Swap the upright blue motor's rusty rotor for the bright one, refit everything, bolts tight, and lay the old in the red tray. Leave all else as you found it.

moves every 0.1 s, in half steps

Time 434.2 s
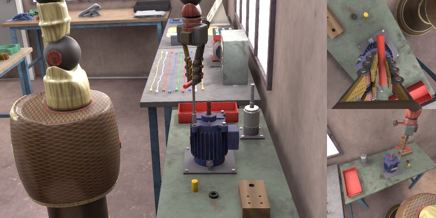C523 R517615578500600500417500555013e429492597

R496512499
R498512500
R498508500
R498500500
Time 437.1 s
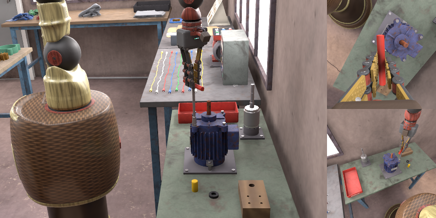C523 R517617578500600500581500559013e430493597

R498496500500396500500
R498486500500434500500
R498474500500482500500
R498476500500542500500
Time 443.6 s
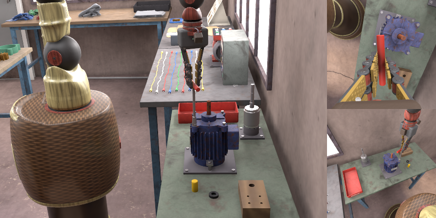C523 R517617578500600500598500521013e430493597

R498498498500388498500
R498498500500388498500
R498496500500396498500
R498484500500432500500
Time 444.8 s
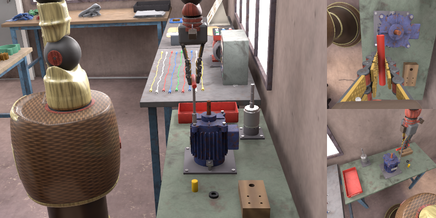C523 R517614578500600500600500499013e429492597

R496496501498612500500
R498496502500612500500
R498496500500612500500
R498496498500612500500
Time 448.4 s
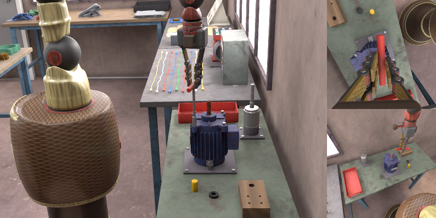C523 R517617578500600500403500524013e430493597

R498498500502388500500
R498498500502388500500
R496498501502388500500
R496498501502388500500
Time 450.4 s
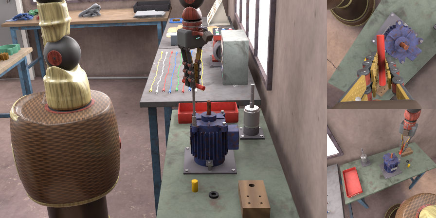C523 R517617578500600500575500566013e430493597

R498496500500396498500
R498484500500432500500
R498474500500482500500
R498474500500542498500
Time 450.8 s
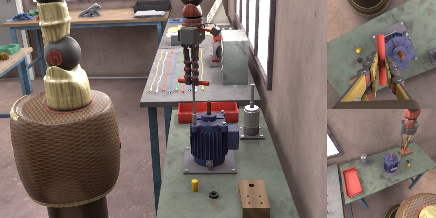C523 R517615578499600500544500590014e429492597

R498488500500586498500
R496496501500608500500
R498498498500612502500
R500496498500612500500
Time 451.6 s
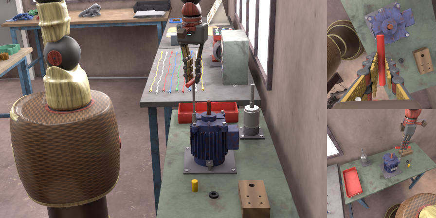C523 R517614578500600500587500450013e428492597

R498496500500612500500
R498496500500612500500
R498496500500612500500
R498496500500612500500
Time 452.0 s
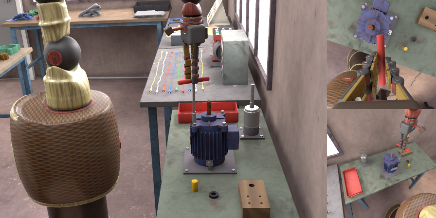C523 R517614578500600500523500403013e428492597

R498498500500612500500
R496498501500612500500
R496496501500614500500
R498496500500614500500
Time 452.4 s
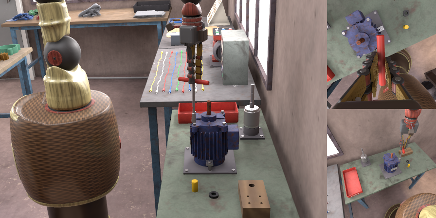C523 R517614578500600500444500417013e428492597

R498496500500612500500
R498496500500612500500
R498496500500612500500
R498496500500612500500
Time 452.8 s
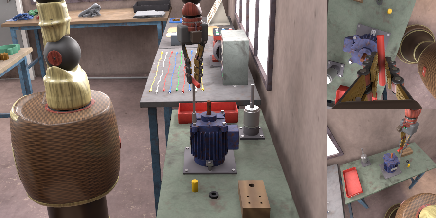C523 R517614578500600500403500474013e429492597

R498496500500612500500
R496496501498612500500
R496496501498612500500
R498496500500612500500
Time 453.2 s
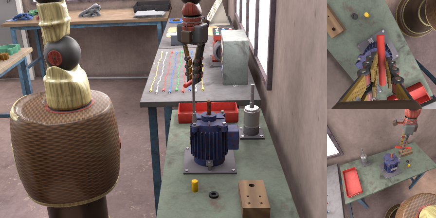C523 R517614578500600500421500561013e429492597

R498496500500606500500
R498496498500568500500
hold
hold
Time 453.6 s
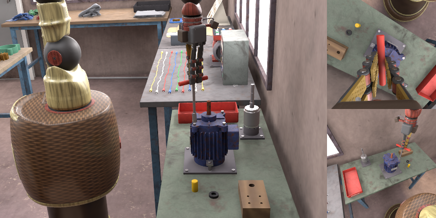C523 R517614578500600500452500588013e429492597

hold
R496502501500500500500
R496506501
R496512499
R498514498
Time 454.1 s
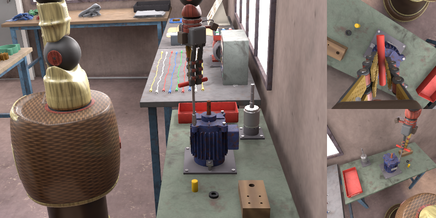C523 R517615578500600500452500588013e429492597

R498510500
hold
hold
R498498500500456498500
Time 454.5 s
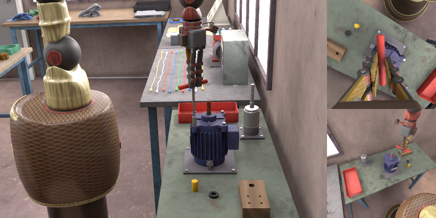C523 R517617578500600500452500587013e430493597

R498498500500410498500
R500498500500390500500
R500498500500388500500
R498498500502388500500
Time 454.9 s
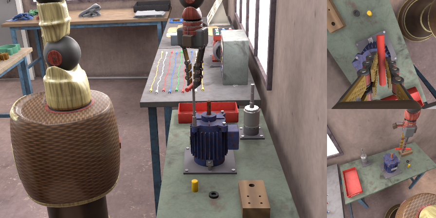C523 R517617578500600499406500534013e430493597

R498498500502388500500
R498498500502388500500
R498498500502388500500
R496498501502388500500
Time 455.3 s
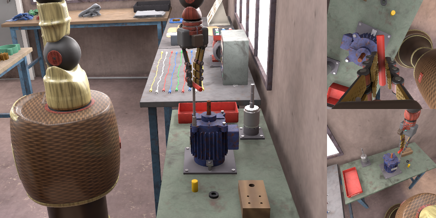C523 R517617578500600500411500454013e430493597

R496498503502386500500
R496498503500386500500
R498498500500388502500
R498498500502388502500
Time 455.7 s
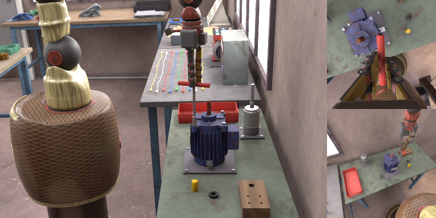C523 R517617578501600499474500404013e430492597

R498498500502388502500
R496498501500388500500
R496498501500388500500
R496498501500388500500
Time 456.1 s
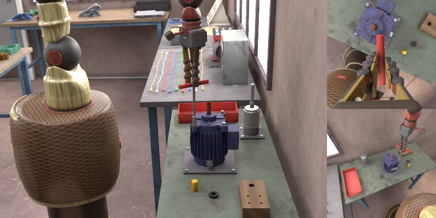C523 R517617578501600500552500415013e430492597

R498498500500388502500
R498498500498386502500
R498498498498386500500
R496498499500388500500
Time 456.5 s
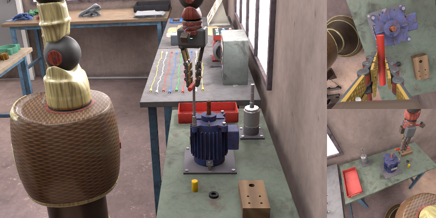C523 R517617578500600500598500481013e430493597

R498498498500388500500
R498498500498388500500
R498498500498388498500
R498498500500388498500
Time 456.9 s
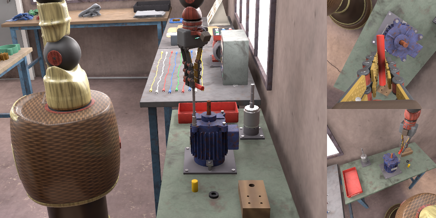C523 R517617578500600500581500558013e430493597

R498496498500394498500
R498484498500432498500
R498474500500482498500
R498476500500542500500
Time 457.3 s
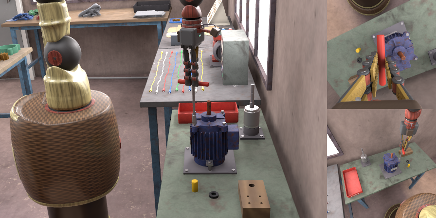C523 R517615578500600500544500590014e429492597

R498486500500588500500
R498496500500608500500
R498498500498612500500
R498498500500612502500
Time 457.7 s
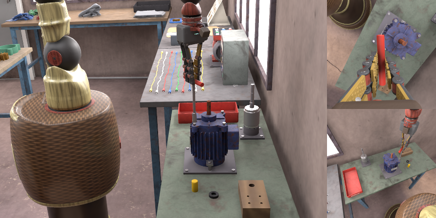C523 R517614578500600500588500548013e428492597

R498496500500612500500
R498496500500612500500
R496496501500612500500
R496496501500612500500
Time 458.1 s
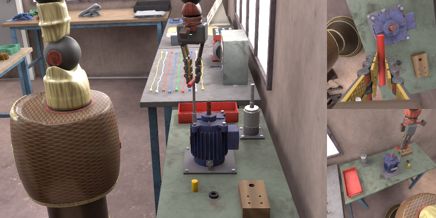C523 R517614578500600500591500459013e428492597

R498496500500612500500
R498496500500612500500
R498496500500612500500
R498496500500612500500
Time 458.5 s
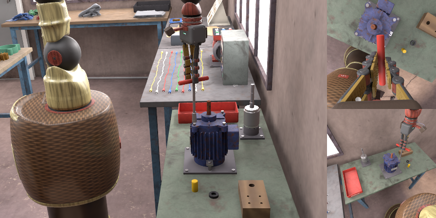C523 R517614578500600500533500406013e428492597

R498496500500612500500
R498496498500612500500
R498496498500612500500
R496496501500614500500
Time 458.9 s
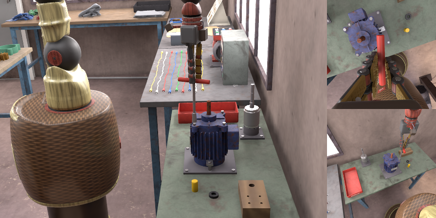C523 R517614578500600500453500412013e428492597

R496496501500614500500
R498496500500612500500
R498496500500612500500
R498496500500612500500
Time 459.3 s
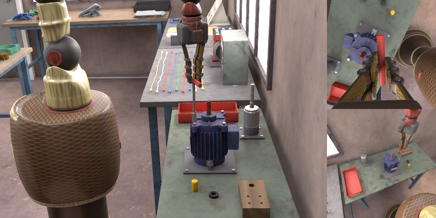C523 R517613578500600500403500474013e428492597

R498498500500612500500
R498496500500612500500
R496496501500612500500
R496496501500612500500
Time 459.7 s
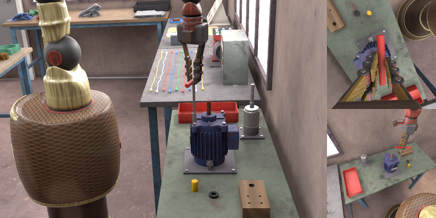C523 R517613578500600500415500553013e428492597

R498496500500606500500
R498496500498568500500
hold
hold
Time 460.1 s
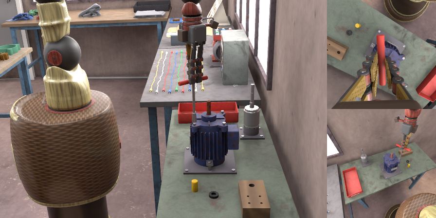C523 R517614578500600500452500588013e428492597

hold
R498500500
R498506498
R498514500502502500500
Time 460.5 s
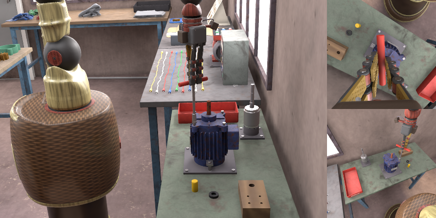C523 R517615578500600500451500587013e429492597

R498516500
hold
R498500500
hold
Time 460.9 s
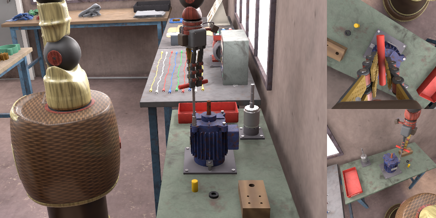C523 R517617578500600500452500588013e430493597

hold
R498498500500454498500
R498498500500408498500
R498498500500388498500
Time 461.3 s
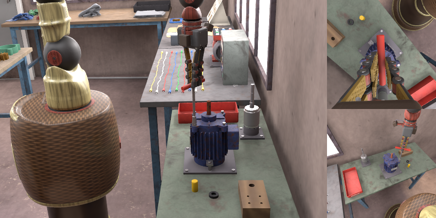C523 R517617578500600500427500568013e430493597

R498498500500388500500
R498498500500388500500
R498498498502388500500
R498498498502388500500
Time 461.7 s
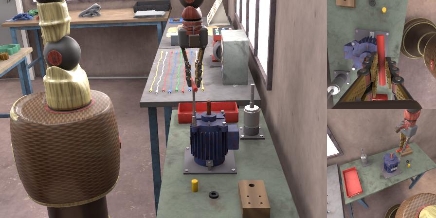C523 R517617578500600500400500493013e430493597

R498498500502388498500
R498498500500388498500
R498498500500388500500
R498498500500386500500
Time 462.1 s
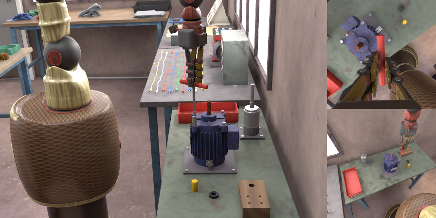C523 R517617578500600500445500416013e430493597

R498498500500386500500
R498498500500388500500
R498498500502388500500
R498498498502388500500
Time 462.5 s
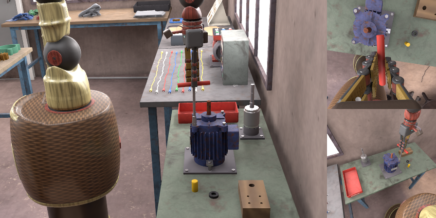C523 R517617578500600500524500403013e430493597

R498498500500388500500
R498498500500388500500
R498498500500388500500
R498498500500388498500
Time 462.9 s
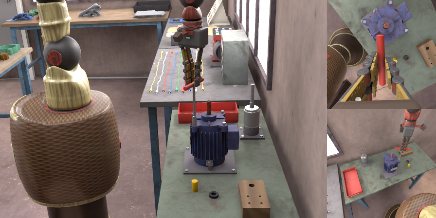C523 R517617578500600500582500443013e430493597

R496498501500388498500
R498498500500386500500
R498498500500386500500
R498498500500388500500
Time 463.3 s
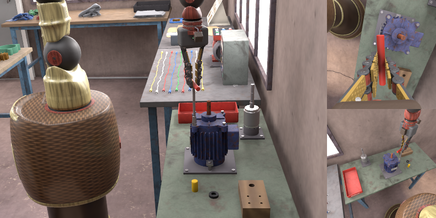C523 R517617578500600500595500532013e430493597

R498498500500388500500
R498498500500388500500
R498498498502396500500
R496498499502434500500
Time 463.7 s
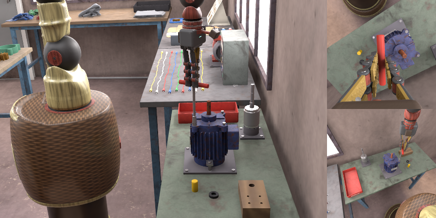C523 R517617578500600500547500588013e430493597

R496498501500474500500
hold
R498498500500500500500
hold
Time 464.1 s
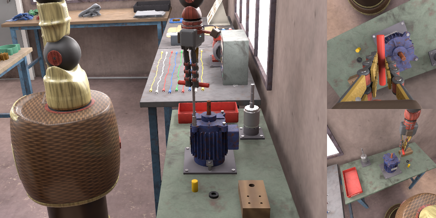C523 R517617578500600500543500590013e430493597

R498496500
R498480500
R500464498500502500500
R514470482500510500500
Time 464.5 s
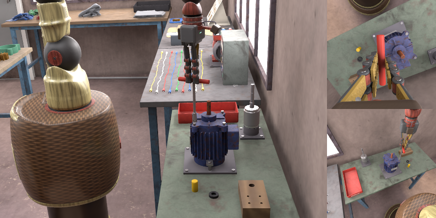C523 R518612578500600500544500590013e428492597

R527490466500522500500
R542504452500532500500
R549504445500536500500
R548504443500536498500
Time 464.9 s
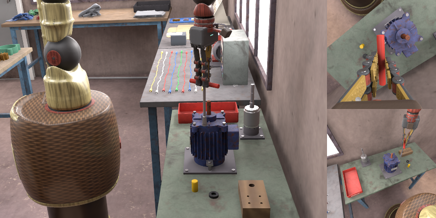C523 R526613569499600501561500580013e437494593

R547506445498538498500
R545512447498538498500
R543520449498538498500
R542528452500536498500
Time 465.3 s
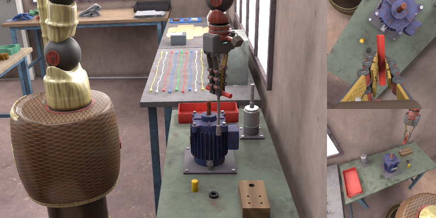C523 R537617556500600500582500557013e448499587

R542534452498536498500
R540538454498538500500
R540540456498538500500
R540540456500538498500
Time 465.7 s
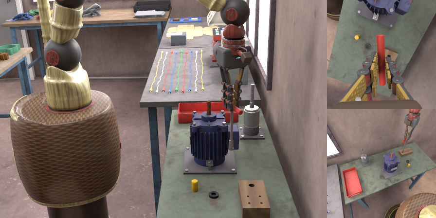C523 R545625547499600500593501536013e459507580

R540538456500536498500
R538538456498536498500
R538538456498538498500
R536540458498536498500
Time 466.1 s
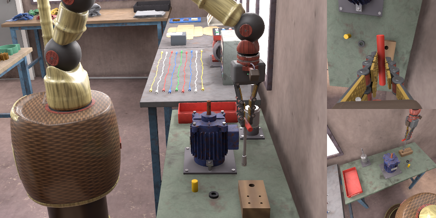C523 R555636536499600501600501505013e469516573

R531540465500532498500
R519546477500520498500
R507548491
R498540500
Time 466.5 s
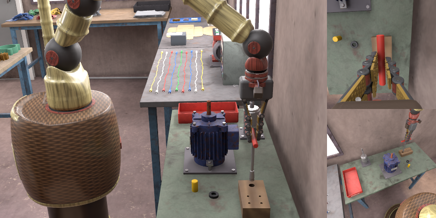C523 R559645531500600501600500493013e476524569

R496526503
R496512503
hold
hold
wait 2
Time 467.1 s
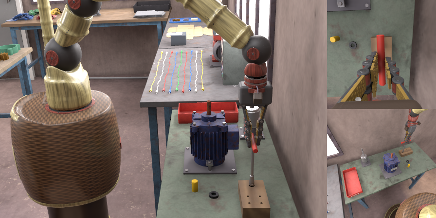C523 R559649531500600500600500494013e477526568

hold
R499494504
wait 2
R496494501
hold
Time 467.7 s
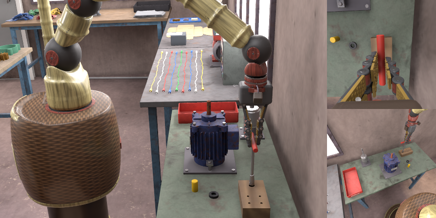C523 R560649532500600500600500494013e477525569

hold
R498500502
R498502500
R498506500
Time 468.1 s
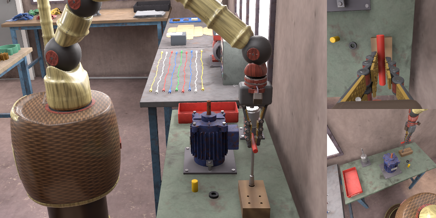C523 R559650532500600500600500494013e477526568

R498508500
hold
hold
R499502504498494500500
